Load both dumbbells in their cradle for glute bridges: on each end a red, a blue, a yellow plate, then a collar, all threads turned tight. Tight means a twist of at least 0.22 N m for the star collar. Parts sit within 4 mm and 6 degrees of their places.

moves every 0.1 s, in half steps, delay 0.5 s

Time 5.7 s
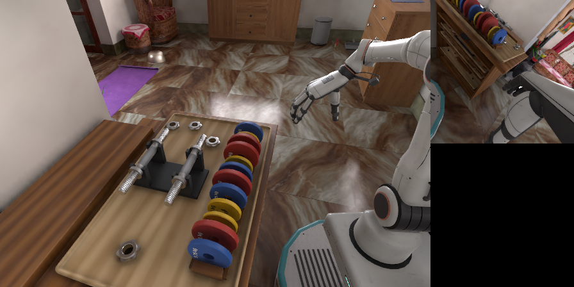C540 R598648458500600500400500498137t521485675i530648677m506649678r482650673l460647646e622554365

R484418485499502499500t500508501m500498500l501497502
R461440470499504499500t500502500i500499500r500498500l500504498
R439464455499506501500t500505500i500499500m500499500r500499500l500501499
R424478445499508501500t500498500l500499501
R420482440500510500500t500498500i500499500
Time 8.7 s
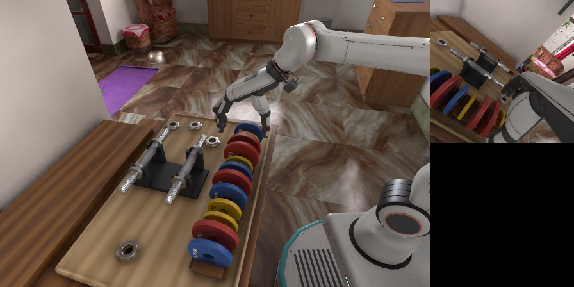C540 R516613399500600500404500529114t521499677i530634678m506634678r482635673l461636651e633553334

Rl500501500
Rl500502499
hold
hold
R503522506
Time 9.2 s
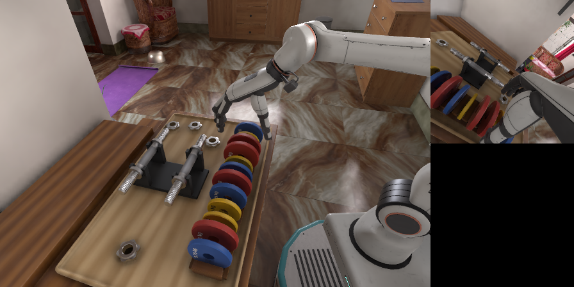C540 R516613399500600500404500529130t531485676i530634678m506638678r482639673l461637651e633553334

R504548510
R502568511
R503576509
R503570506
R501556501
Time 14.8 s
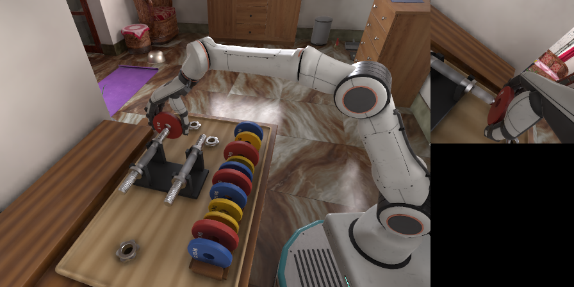C540 R455629426500600500404500529104t530510679i532632678m506638678r482639673l461640650e578566368

R498490486
R498492486
R498492486
R495494483
R494492473
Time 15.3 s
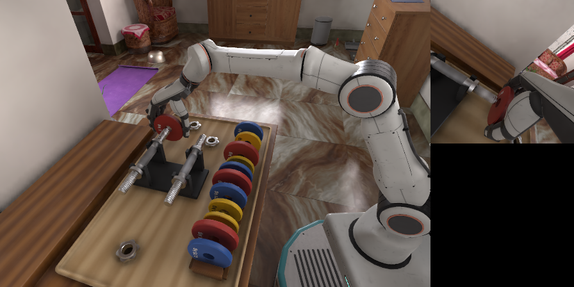C540 R455630423500600500405500532104t530510679i532632678m506638678r482639673l461640650e579565366

R493492466
R489490456
R488492449
R489492450
R490490460
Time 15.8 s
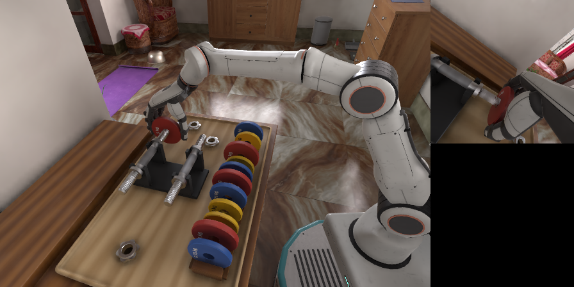C540 R454630419500600500405500532104t530510679i532632678m506638678r482639673l461640650e579564365

R495490477
hold
R501490499
hold
Rt507498501i500502500
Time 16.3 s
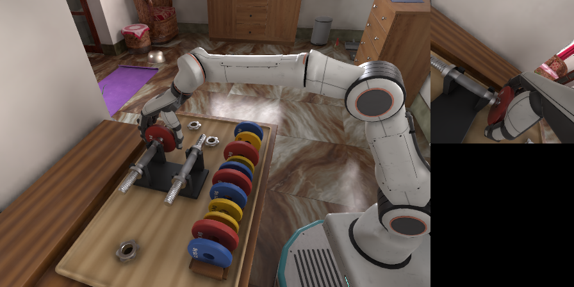C540 R451630407501600500405500533104t530510679i532632678m506638678r482639673l461640650e579563360

Rt513503502i500504500
Rt513503502i500505500
Rt511503501
Rt504501500i500498500
Rt498493499i500494501
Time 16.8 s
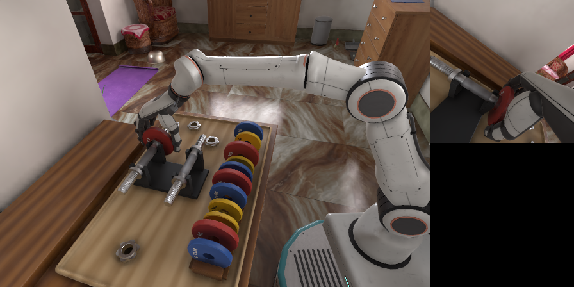C540 R450630405500600500405500532104t530510679i532632678m506638678r482639673l461640650e579563360

Rt495484497i500492501
hold
R504506499t499492499i500497500
Rt501500500i500497500
Rt501503501i500496500
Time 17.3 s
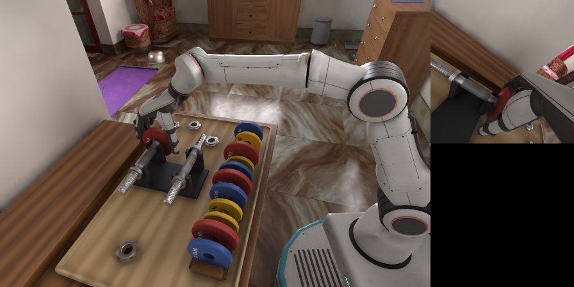C540 R450628405500600500405500532110t544507680i532637678m506638678r482639673l461640650e579563360

Ri499495500
Ri499495500
R503498500i499494501
R500484500
R497466503i500494502
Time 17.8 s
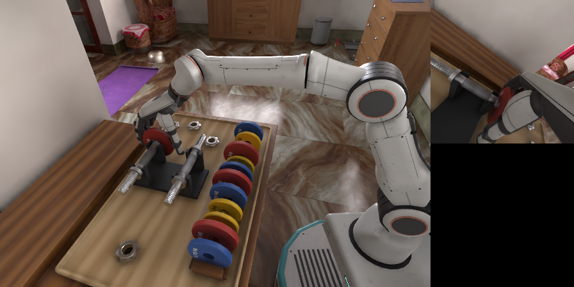C540 R450630405500600500405500532121t541494678i532634678m506638678r482639673l461640650e579563360

R499440501
R503420500i501497502
R510408493i501500501
R519414485t499498499i500504499
R538438470t498494498i499505498
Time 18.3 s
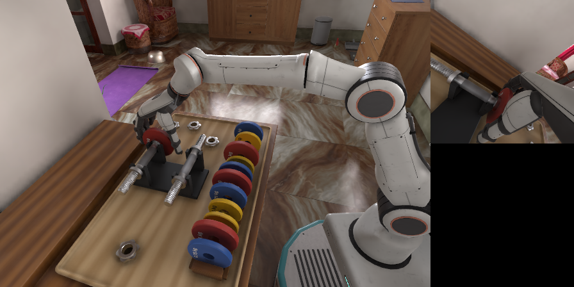C540 R449626405500600500405500532119t541495678i531631678m506638678r482639673l461640650e578563360

R557466458t498492498i498504498
R571492447500498500500t498492498
R577508442
R580516439t499497499
R583516439500498497500
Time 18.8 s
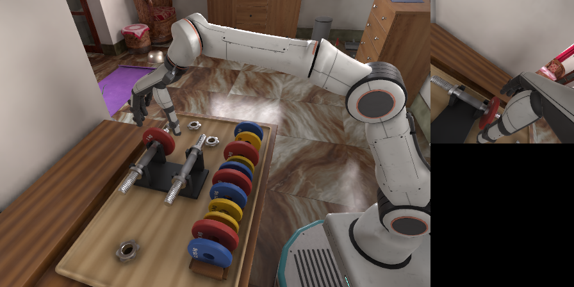C540 R453606402500600500405500533121t540493677i531632679m506639678r482639673l461640650e581562359

R583516439
R583516439499498499500
R581516441
R583516439499498496500
R577514442
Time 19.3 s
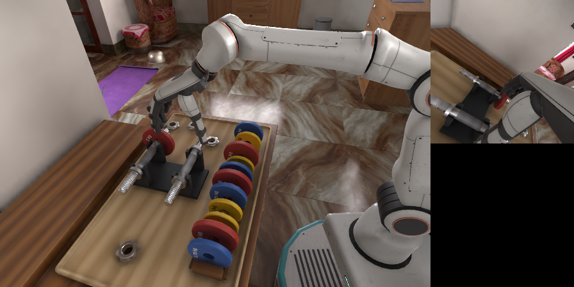C540 R473607387499600500405499531131t538485675i530634678m506638678r482639673l461640650e605553348

R574514445499498499500
R561512454499498499500
R542508469
R520504484499498496500
hold
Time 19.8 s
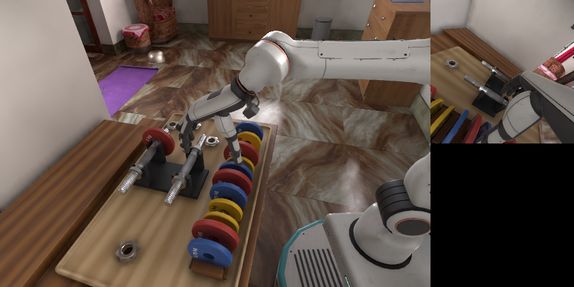C540 R498613369499600501405499530131t538484675i530634678m506638678r482639673l461640650e630552341

R499500501
hold
Rt494501501
hold
hold
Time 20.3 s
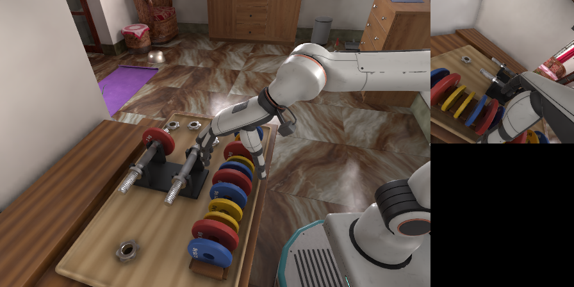C540 R505614363500600501404499529131t538484675i530634678m506639678r482639673l461640650e641554340

Rt498500500
hold
hold
hold
hold
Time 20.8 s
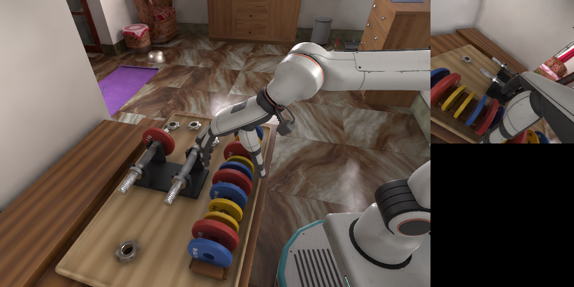C540 R505614363500600500404500529130t531485676i530634678m506638678r482639673l461640650e640554340

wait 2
R500520500
R500544500
R499564501
R499570501
R499568501
R500554500
R500530500
hold
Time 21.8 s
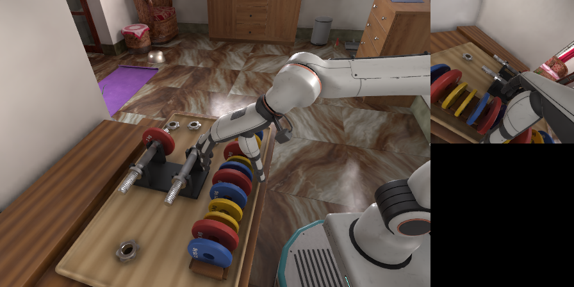C540 R505624363501600500404500529131t531485676i530634678m506639678r482639673l461640650e640554340

hold
hold
R501500501
Rt502506500i500491500
Rt500512502i500486501
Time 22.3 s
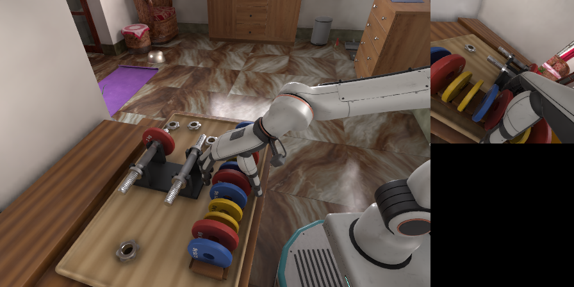C540 R505634363500600500404500529131t531485676i530634678m506639678r482639673l461640650e639554340

Rt499523503i500486501
Rt499526503i500486500
Rt499533502i500486500
Rt498535500
Rt498536499
Rt498536499i500483500
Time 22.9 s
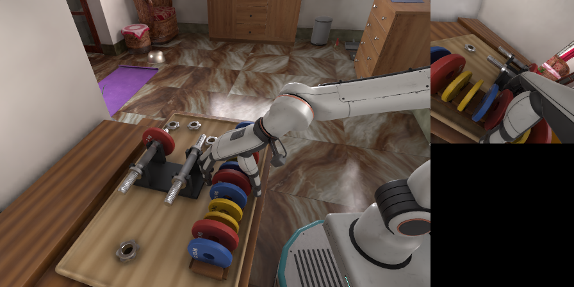C540 R505634363500600500404500529117t532493677i530624678m506639678r482639673l461640650e639554340

Rt499535498
R496498501t501535498
hold
hold
hold
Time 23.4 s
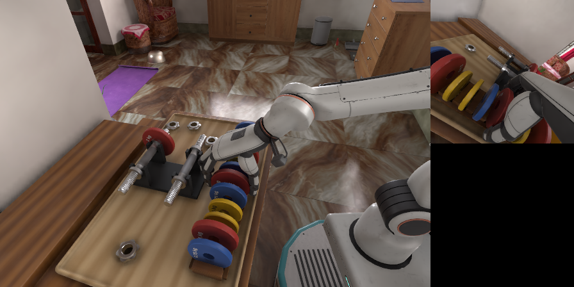C540 R506634363500600500404500529107t529505678i531627678m506638678r482639673l461640650e639554340

R496488504
R496474504
R494452503
R499430501
R497406500
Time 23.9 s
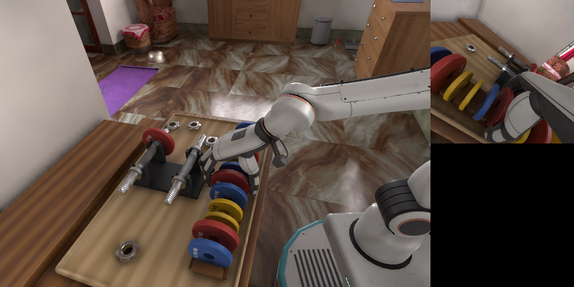C540 R506634362500600500404500529106t528506678i532629678m506639678r482639673l461640650e639554340

R493402498
R475414493
R454434488
R427460483
R407478480
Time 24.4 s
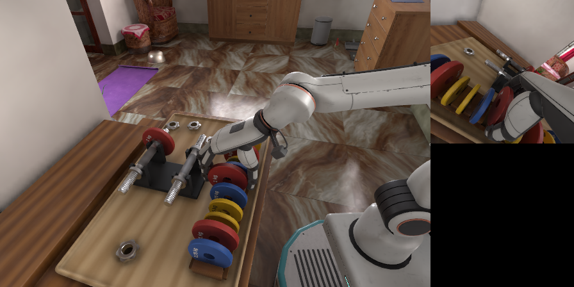C540 R505622363500600500404500529105t528510678i532632678m506638678r482639673l461640650e640554340

R400494478
R402498477
R402498477
R399500476
R399500476
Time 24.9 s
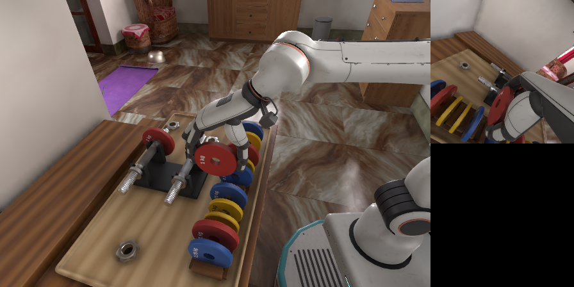C540 R492608360501600501404501529104t528510678i532632678m506639678r482639673l461640650e625552343

R402498477
R402496477
R403498478
R410512483
R424526489
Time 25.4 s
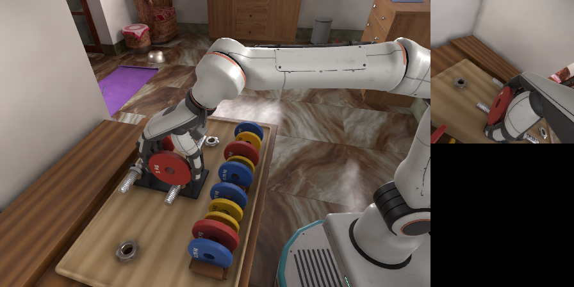C540 R464610353502600501404502529104t528510678i532632678m506639678r482639673l461640650e596555344

R451548497
R473560503
R491554508t507529498
R501538507t509530498
R505514506t509531497
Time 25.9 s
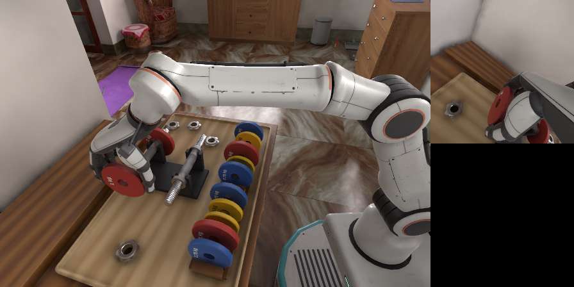C540 R436615347502600501404502529104t528510678i532632678m506639678r482639673l461640650e571566343

R503496503t504532497
Rt500531497
Rt497531497
R503492500499500501500
hold
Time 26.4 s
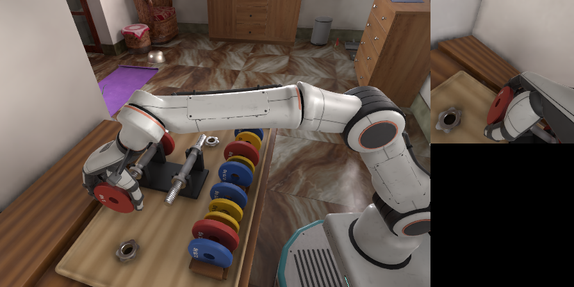C540 R432630348501600501404501529104t535510678i532633678m506639678r482639673l461640650e569567343

R503492506
R505492514
R508492520
R508490517
R508490514
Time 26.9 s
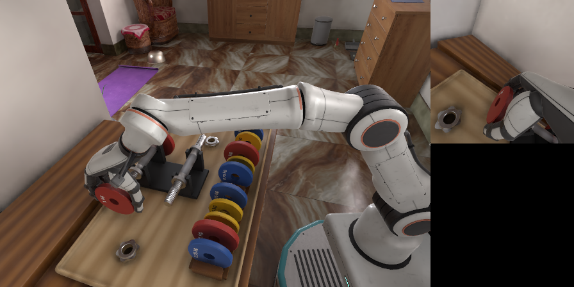C540 R432629348501600500404500529103t532512678i532634678m506639678r482639673l461640650e569567344

R507492513
R505492514
R504494516
R506492521
R510492529
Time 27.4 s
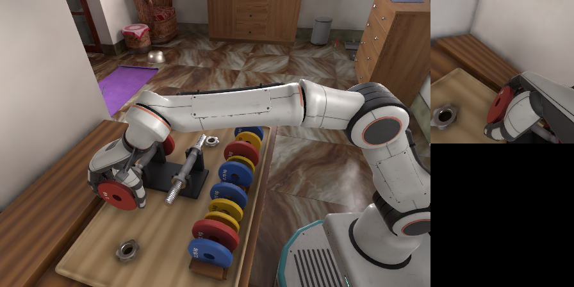C540 R433629352500600500404500529103t532512678i532634678m506639678r482639673l461640650e571566345

R514492542
R515492549
R518492552
R515490546
R512490533
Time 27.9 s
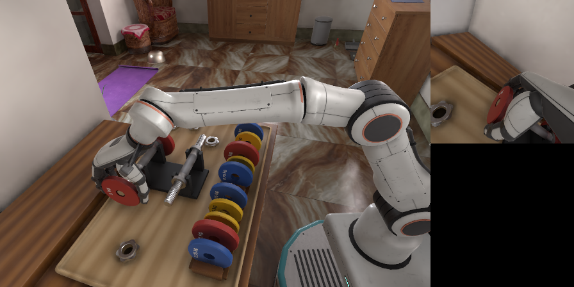C540 R435630358500600500404500529103t532512678i532634678m506639678r482639673l461640650e572565346

R505492514
R503492506
hold
hold
hold
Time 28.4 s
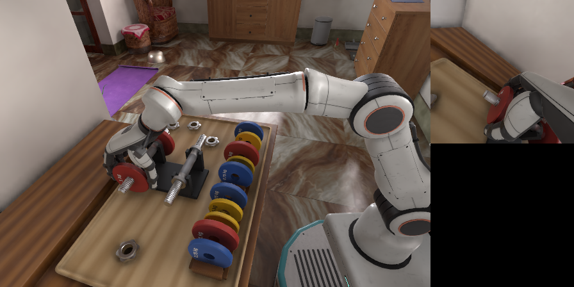C540 R438630369500600500404500529104t533512678i532634678m506639678r482639673l461640650e575564350

Rt501487500i500503500m500503500r500504500l500508496
Rt502488501i500504500
Rt502490501m500503500
R503506500t500489499i500503500
Rt497494499i499500500
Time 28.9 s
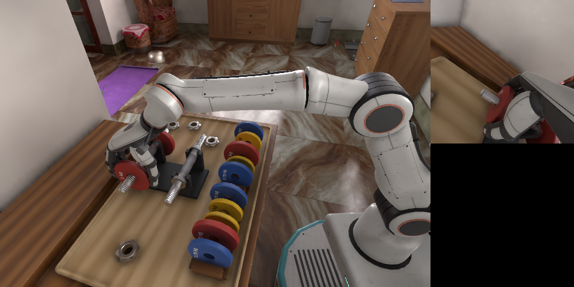C540 R438630369500600500404500529104t535512678i533634678m506639678r482639673l461640650e575564350

Rt495496498i498499500
Rt496499499
Ri498499500
Rt499499500
hold
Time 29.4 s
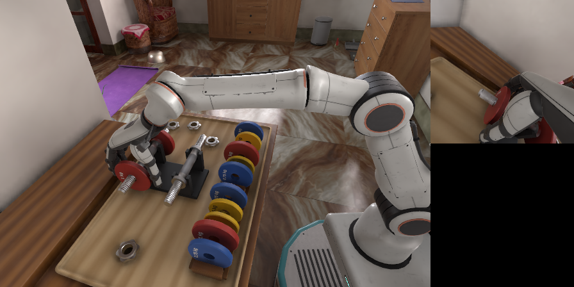C540 R438629370500600500404500529124t536495678i532638678m506642678r482643673l460647646e575564350

hold
hold
R503498500
R504496499
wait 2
Ri500499501
hold
R501496501i500498502
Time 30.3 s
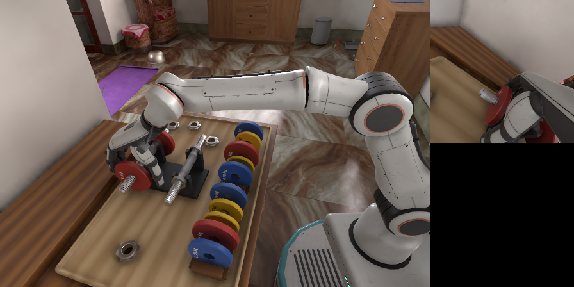C540 R439629370500600500404500529124t532494677i530637678m506642678r482643673l460647646e575564350

R501482501i501497501
R503462500
R507432499i501501499
R513416499i500505498
R534420501i499506498
R558440504i499501499
R582468506i500497501
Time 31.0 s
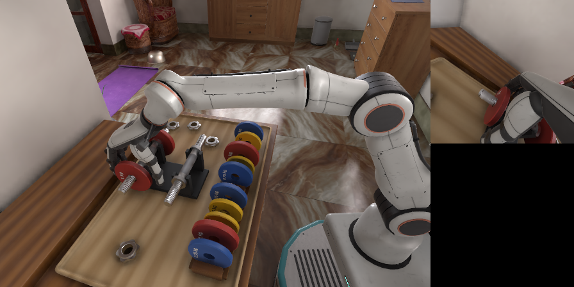C540 R439625370500600500404500529124t531494677i530635679m506642678r482643673l460647646e575564350

R597492505i500496501
R606506505
R604510507
R604512507
R606512505
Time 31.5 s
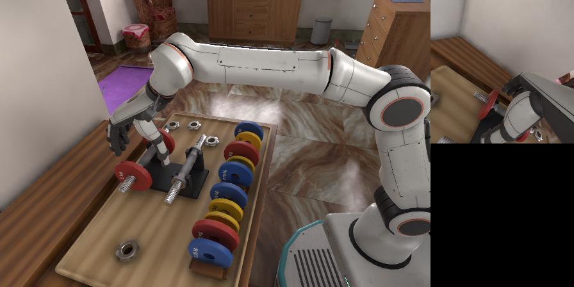C540 R450609370500600500404500529126t531494677i530639677m506642678r482643673l461647646e586558349

R609512505
R606512505
R602512507
R600512505
R581508504
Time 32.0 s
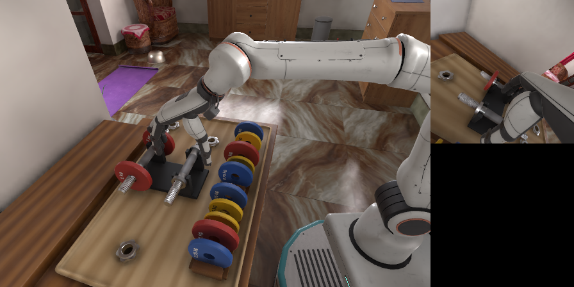C540 R482612372499600500404499529124t531494677i530637678m506642678r482643673l461647646e614552345

R556506505
R528504504
hold
hold
hold
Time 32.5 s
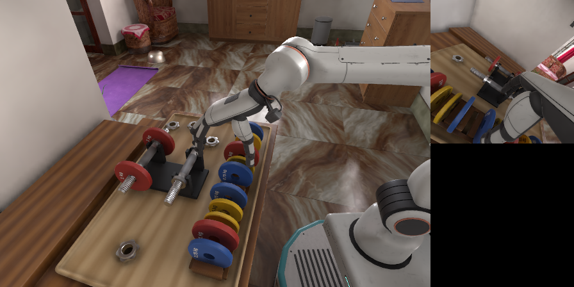C540 R507615373499600500404499529124t531494677i530637678m506642678r482643673l461647646e639554338

hold
hold
hold
hold
hold
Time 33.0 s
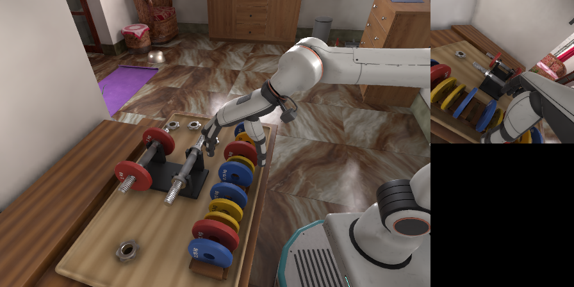C540 R509615373500600500404500529124t531494677i530637678m506642678r482643673l461647646e641554337

R499522499
R497544497
R497562497
R500572497
R500568497
R500554500
R500530500
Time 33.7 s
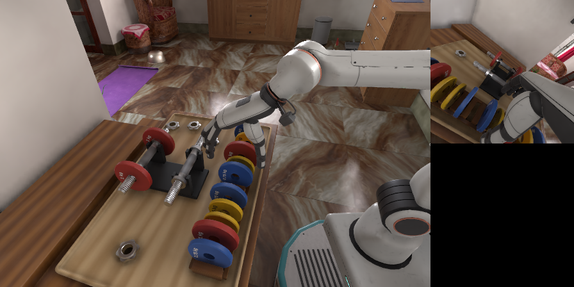C540 R508620373500600500404500529124t531494677i530637678m506642678r482643673l461647646e641554337

hold
hold
hold
R501500501t502508499i500494500
Rt500520501i501485502
